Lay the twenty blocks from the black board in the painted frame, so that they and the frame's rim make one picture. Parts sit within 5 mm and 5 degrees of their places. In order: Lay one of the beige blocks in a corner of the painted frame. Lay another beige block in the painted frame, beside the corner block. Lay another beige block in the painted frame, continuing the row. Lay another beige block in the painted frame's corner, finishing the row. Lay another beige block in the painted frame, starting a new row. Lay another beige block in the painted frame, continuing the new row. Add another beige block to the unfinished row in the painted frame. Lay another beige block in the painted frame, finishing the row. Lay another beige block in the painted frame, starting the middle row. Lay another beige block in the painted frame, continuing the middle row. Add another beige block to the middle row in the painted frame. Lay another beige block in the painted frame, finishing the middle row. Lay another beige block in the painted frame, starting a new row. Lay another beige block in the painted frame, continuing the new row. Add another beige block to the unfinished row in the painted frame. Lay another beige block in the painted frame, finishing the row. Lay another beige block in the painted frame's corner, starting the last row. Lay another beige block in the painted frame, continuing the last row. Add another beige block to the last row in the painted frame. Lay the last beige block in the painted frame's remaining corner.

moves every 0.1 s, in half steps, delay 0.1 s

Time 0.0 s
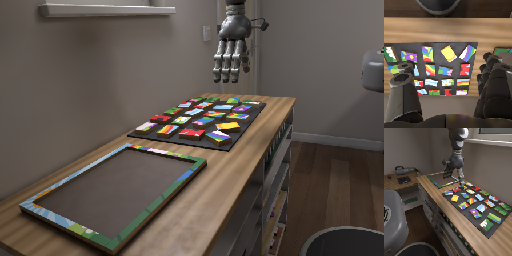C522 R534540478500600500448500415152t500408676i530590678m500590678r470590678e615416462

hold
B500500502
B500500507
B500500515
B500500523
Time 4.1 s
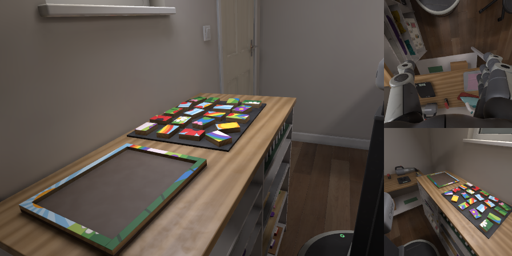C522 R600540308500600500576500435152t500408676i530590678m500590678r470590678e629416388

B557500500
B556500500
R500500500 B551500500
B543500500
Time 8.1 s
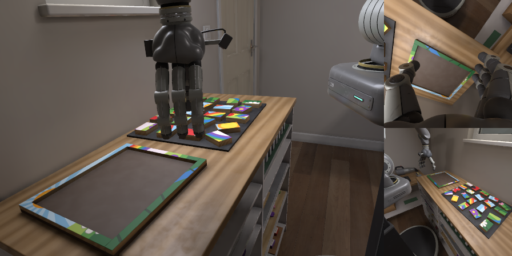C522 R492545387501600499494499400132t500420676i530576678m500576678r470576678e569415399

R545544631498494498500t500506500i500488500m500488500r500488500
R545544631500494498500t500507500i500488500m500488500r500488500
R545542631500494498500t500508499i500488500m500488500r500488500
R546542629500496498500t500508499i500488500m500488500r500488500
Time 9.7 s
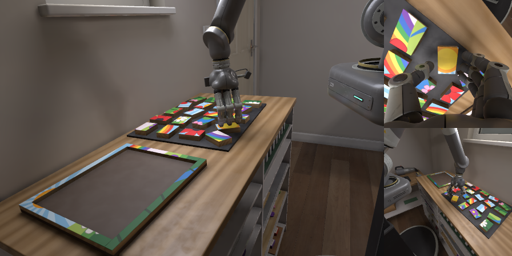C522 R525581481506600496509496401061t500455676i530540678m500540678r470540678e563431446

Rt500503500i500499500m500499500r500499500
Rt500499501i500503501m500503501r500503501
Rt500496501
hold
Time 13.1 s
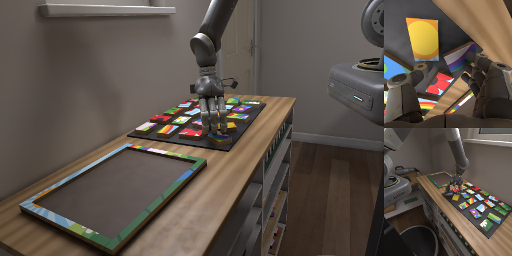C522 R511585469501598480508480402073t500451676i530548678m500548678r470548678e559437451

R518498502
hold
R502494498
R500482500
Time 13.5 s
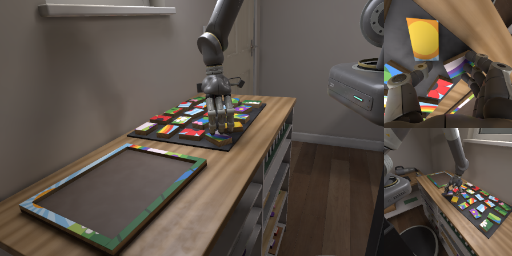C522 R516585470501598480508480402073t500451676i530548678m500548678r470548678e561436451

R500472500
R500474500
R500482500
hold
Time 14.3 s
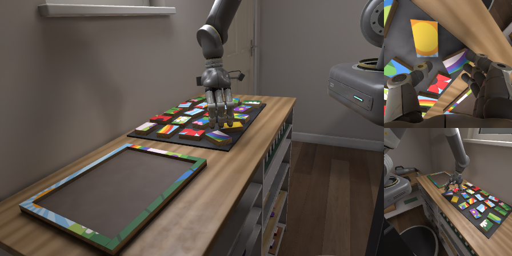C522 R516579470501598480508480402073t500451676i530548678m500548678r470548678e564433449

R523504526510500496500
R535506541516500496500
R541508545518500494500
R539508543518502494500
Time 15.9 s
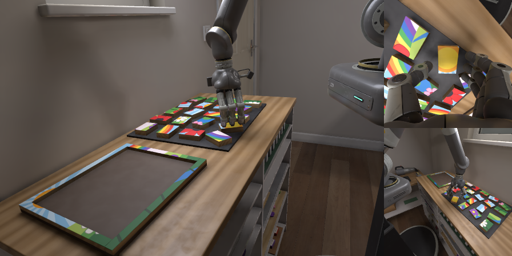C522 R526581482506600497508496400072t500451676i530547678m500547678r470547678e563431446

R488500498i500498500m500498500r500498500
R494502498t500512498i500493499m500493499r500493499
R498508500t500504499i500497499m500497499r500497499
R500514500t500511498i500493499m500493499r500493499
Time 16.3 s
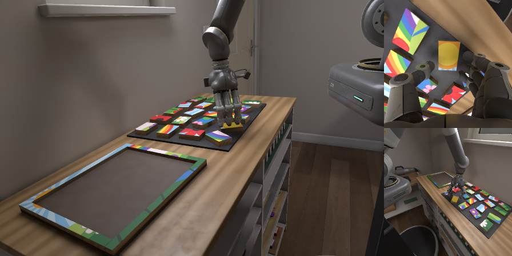C522 R524581482506600498509497400060t500458675i530541678m500541678r470541678e562432445

R500518500t500496501i500501500m500501500r500501500
R500514500
R500508500
R500504502
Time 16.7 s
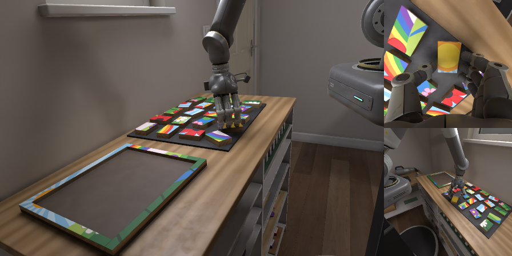C522 R524585482506600497509497400055t500460675i530539678m500539678r470539678e560434447

R500506504
R500512508
R500518510
R500516508e488512506
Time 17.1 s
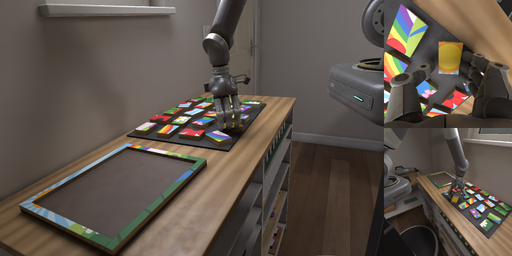C522 R524587483506600497509497400059t500458676i530540678m500540678r470540678e560435448

R500512504
hold
hold
Rt500504500i500496500m500496500r500496500
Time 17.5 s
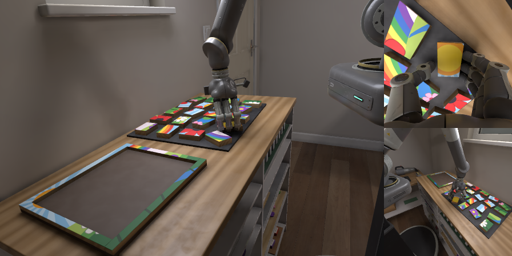C522 R524589484506600498509497400059t500458676i530540678m500540678r470540678e558437449

Rt500505500
Ri500495500m500495500r500496500
Rt500505500i500495500m500496500r500496500
Rt500500501m500500501r500496500
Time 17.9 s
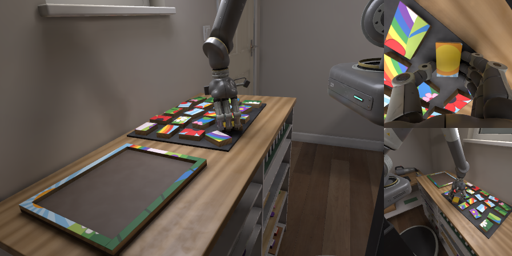C522 R524589484506600498509497400052t500461676i530537678m500537678r470536678e558437449

Rt500499500i500501500m500501500r500496500
Rt500505499i500498500m500497500r500499500
Rt500516496i500493499m500492498r500495499
Rt500524493i500488497m500488497r500490497
Rt500525492i500487497m500487497r500488497
Rt500525493i500486497m500486497r500487497
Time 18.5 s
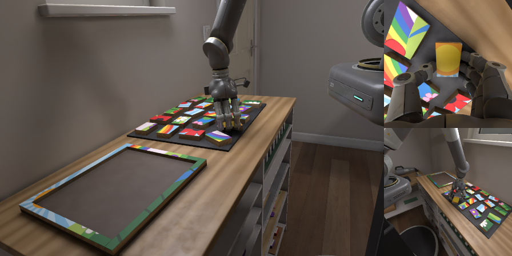C522 R524589484506600498509497400048t500463675i530535678m500535678r470534678e558437449

hold
Rt500524493
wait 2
R500494500
R500486500
R500466498
R498450496
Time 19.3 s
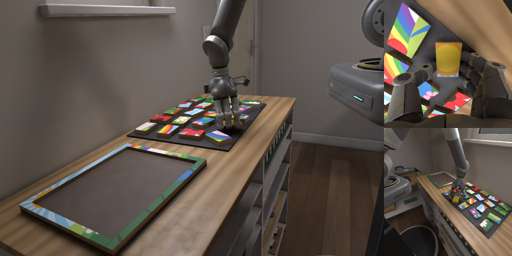C522 R524587484506600498509497400048t500464675i530534678m500535678r470533678e558436449

R486446488500508500500
R469454473500518500500
R443472453500532498500
R419488432498546498500
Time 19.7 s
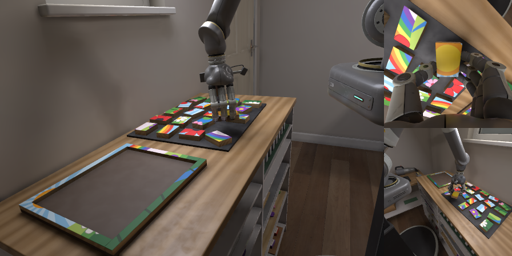C522 R519576480506600497499497400048t500464675i530534678m500535678r470533678e562430442

R406498418498554500500
R400500414500558500500
R400500412500558500500
R400500414500558500500
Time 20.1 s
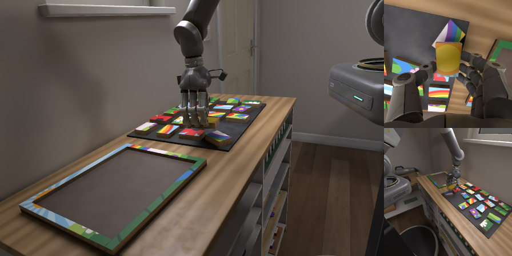C522 R498576462505600494458497409048t500464675i530534678m500535678r470533678e551432432

R400500414500560502500
R400500412500560502500e449526433
R400500412500558502500e449530431
R398500412500558502500
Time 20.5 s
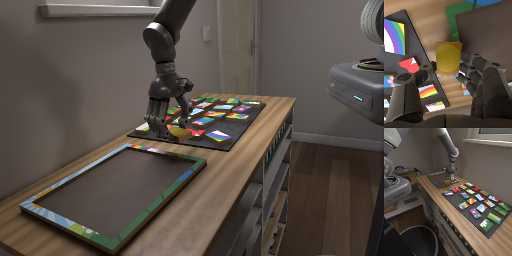C522 R475576442502600493422497437048t500464675i530534678m500535678r470533678e540437419

R400500414500558500500
R400500414500558500500
R400500412500558502500
R400500412500560502500
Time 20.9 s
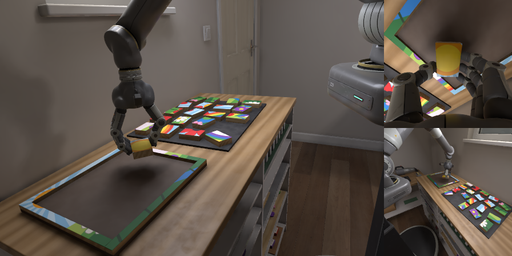C522 R452576423499600493403498478048t500464675i530534678m500535678r470533678e529446404

R400502414500560502500
R400506416502558502500
R406510420502554502500
R411512424500552502500
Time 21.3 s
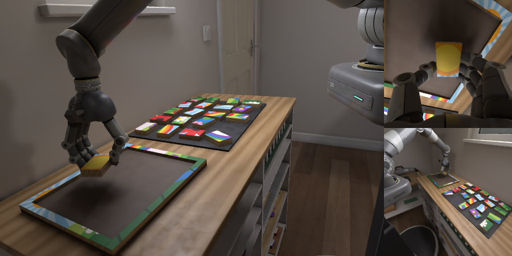C522 R430577403497600496403498523048t500464675i530534678m500535678r470533678e520461390

R425514439500544502500
R443516455500532504500
R466516475498520504500
R486512492498508502500
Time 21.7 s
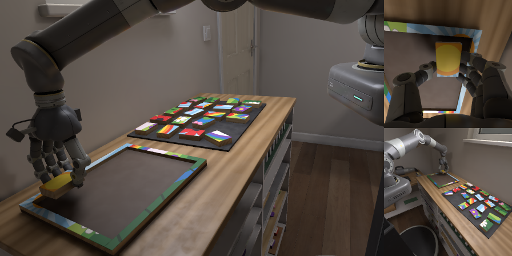C522 R416579391495600497413497549048t500464675i530534678m500535678r470533678e514481384

R494508502
hold
R500502502500500502500
hold
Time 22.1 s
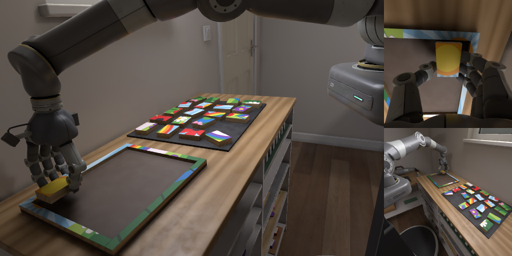C522 R414582390495600497414497552048t500464675i530534678m500535678r470533678e512485385

hold
hold
hold
R502498502
hold
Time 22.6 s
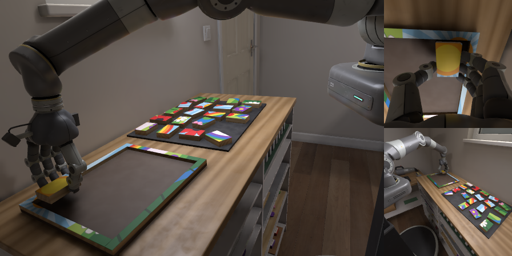C522 R414582390494600497415496552048t500464675i530534678m500535678r470533678e513485385

hold
R500506504
R502512506500502498500
R502524504
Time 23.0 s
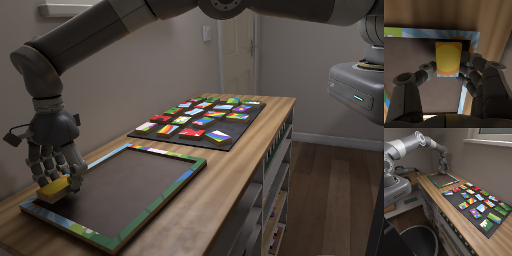C522 R414582391494600497415497552048t500464675i530534678m500535678r470533678e513484385

R500534500
R498530494
R496516492
R496506496
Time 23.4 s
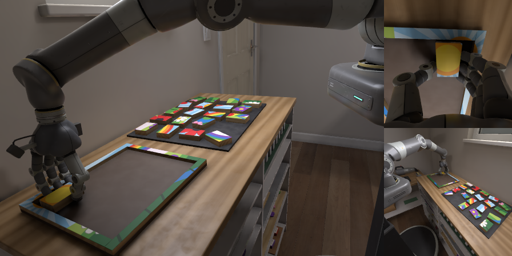C522 R414589390495600497415497553048t500464675i530534678m500535678r470533678e512489386

hold
R500500500
hold
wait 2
R500500500500500502500t500512498i500493499m500493499r500494499
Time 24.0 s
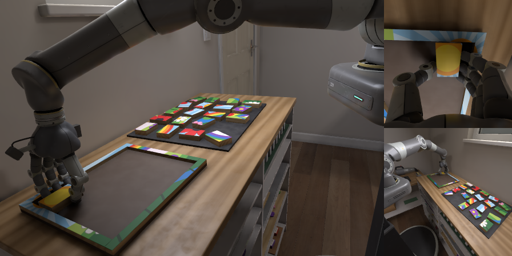C522 R414589390495600497415497553048t500464675i530534678m500535678r470533678e511490386

R502500500502500504500t500501500i500499500m500499500r500499500
R502496498t500499500i500501500m500501500r500501500
R498494498502500502500t500498500i500503500m500503500r500503500
R496492494504502506500t500497500i500504500m500504500r500504500
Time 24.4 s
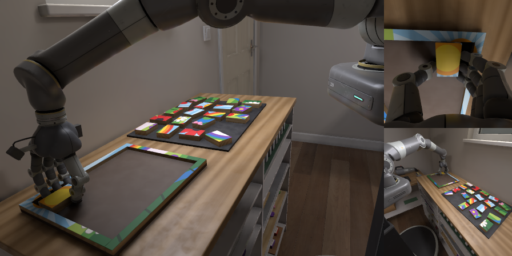C522 R414589389493600498415495552051t500462676i530535678m500536678r470534678e512488384

R494488488504502508500r500504500
R492490486504500506500
R490496494i500502500r500502500
R484502506t500499500m500501500
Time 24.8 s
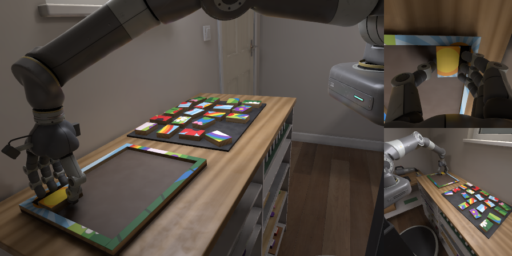C522 R413587387488599500416490553057t500459676i530539678m500539678r470539678e513485381

R478500514t500499500
R474500517t500499500
R474500515
R482500512
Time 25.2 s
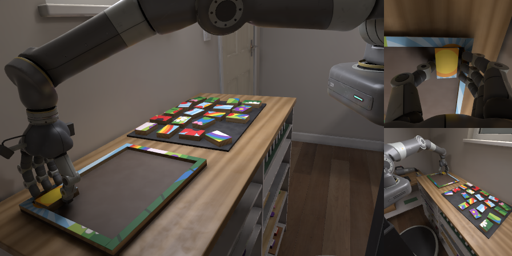C522 R408587389489599501416490553058t500458676i530540678m500540678r470540678e511493385

R492500506500500502500
hold
hold
hold
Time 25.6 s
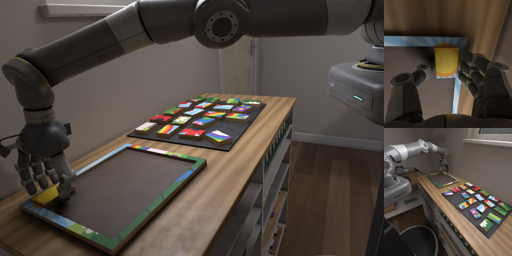C522 R406587391488599501416489553059t500458676i530540678m500540678r470540678e510497388

R500496500
R500486500
R502470504500502500500
R506456510500506500500
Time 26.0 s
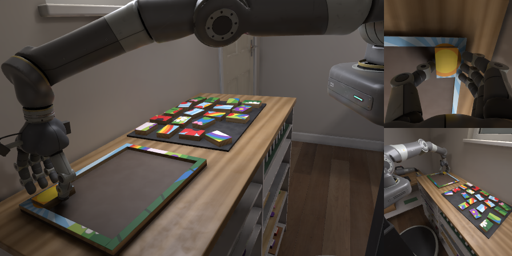C522 R405585391488599501416489553059t500458676i530540678m500540678r470540678e510496388

R517454528500518500500
R533464551500534498500
R549478575500552498500
R558490591500564498500r500501500e516440490
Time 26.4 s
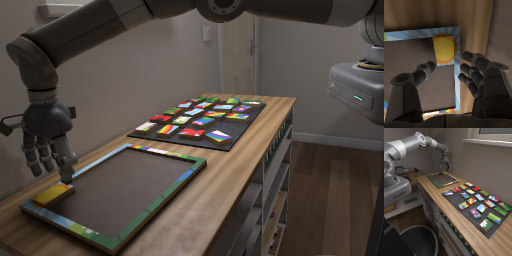C522 R409577397488599503424489565059t500458676i530540678m500540678r470540678e513483386

R564496601500570496500e514458494
R564500603500572496500
R564500603500570498500
R564500603500570498500
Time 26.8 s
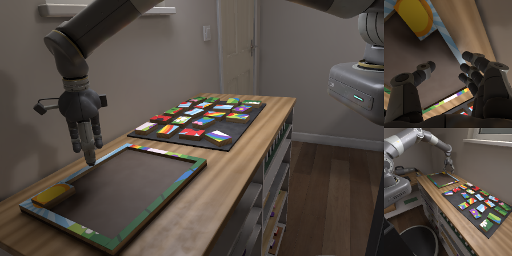C522 R423576419493599507467491594059t500458676i530540678m500540678r470540678e516472385

R564500603500570498500
R564500603498570498500
R566500603498570498500
R566500603498570498500
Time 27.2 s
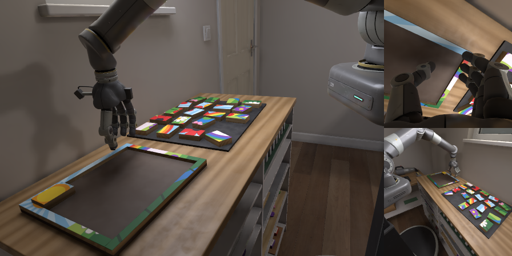C522 R437575442498600508521492597059t500458676i530540678m500540678r470540678e517468389

R564500603498570498500
R564500605500570498500
R566500605500570498500e493516540
R566500603498570500500e493520544
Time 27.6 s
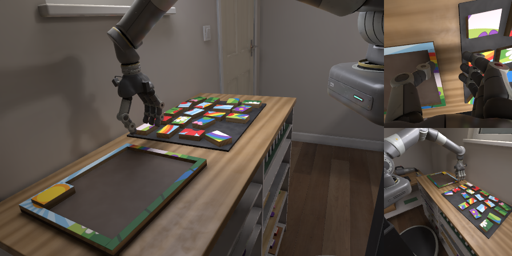C522 R452575466503600507569493572059t500458676i530540678m500540678r470540678e516469398

R564500603498570500500
R564500605500570500500
R564500605500570502500
R566500603500570502500
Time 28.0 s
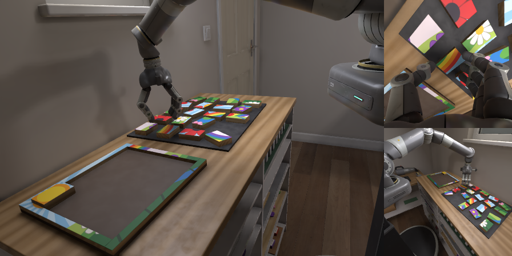C522 R467575489506600503597494525059t500458676i530540678m500540678r470540678e515473409

R566500603500570502500
R566502603500570502500
R566508603500570502500
R562512597500566502500
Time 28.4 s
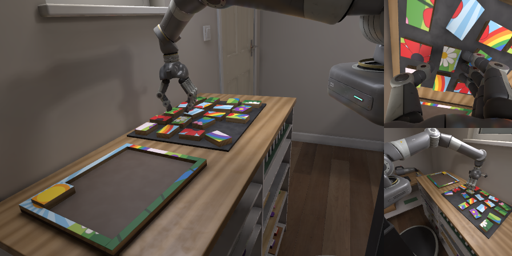C522 R480576509505600500597495477059t500458676i530540678m500540678r470540678e516479425

R552516581500554502500
R539518561500542502500
R521516534502524500500
R510512514502508500500
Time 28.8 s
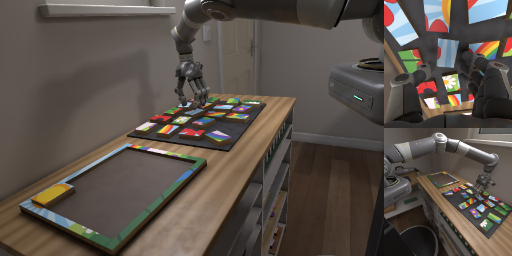C522 R493579530503600497574496433059t500458676i530540678m500540678r470540678e520486441

R502508502502502500500
R500504500
hold
hold
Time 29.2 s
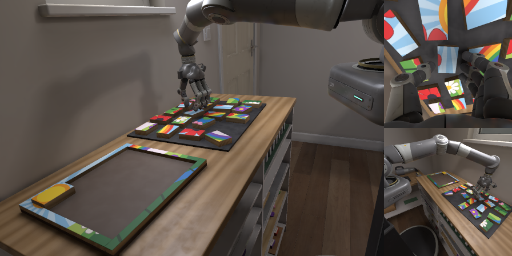C522 R494581532503600498571496430059t500458676i530540678m500540678r470540678e521488442

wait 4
R500498498
hold
hold
hold
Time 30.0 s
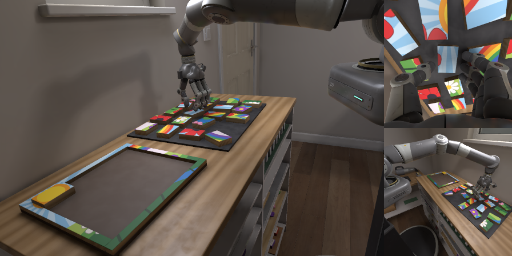C522 R494581532503600498571496430059t500458676i530540678m500540678r470540678e520488442

R500508500
R500516498
R500528498500500502500
R498538498
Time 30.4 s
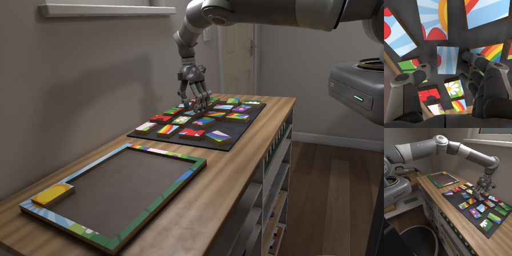C522 R494583531503600498571496430059t500458676i530540678m500540678r470540678e520489442

R500532498e496522502
R500518498e496516500
R500506498
hold
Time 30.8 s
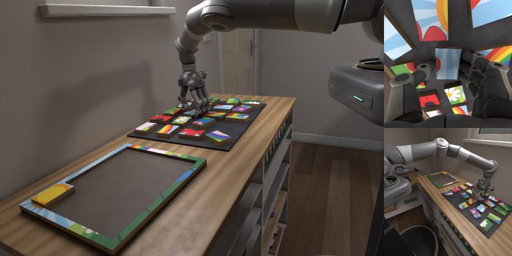C522 R494589531502600498571497430059t500458676i530540678m500540678r470540678e520492442

hold
hold
Rt500505500i500495500m500495500r500495500
R500502500
Rt500505500i500495500m500495500r500495500
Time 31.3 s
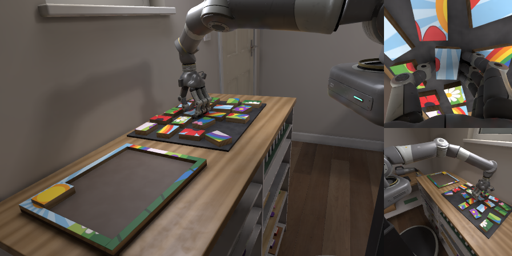C522 R494589531502600498571497430055t500460676i530538678m500538678r470538678e520492442

Rt500505500i500495500m500495500r500495500
R500500500t500501500i500499500m500499500r500500501
Rt500509498i500496499m500496499r500496499
Rt500519495i500491498m500491498r500492498
Rt500526492i500487497m500487497r500487497
hold
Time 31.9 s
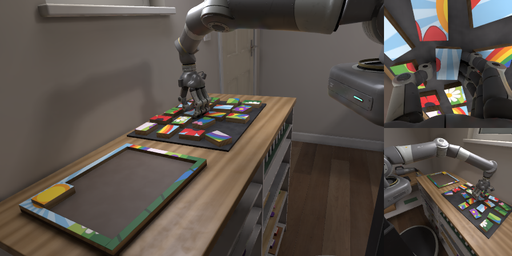C522 R494589531502600498571497430049t500463676i530535678m500535678r470535678e520493442

Ri500486497m500486497r500486497
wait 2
R500494500
R500484500
R500464500
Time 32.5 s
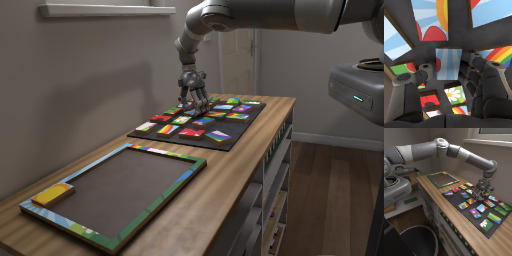C522 R494589531502600498571497430048t500463675i530535678m500535678r470535678e520492442

R498450496500498500500
R492446486498490500500
R485454472498478500500
R471470449500462500500
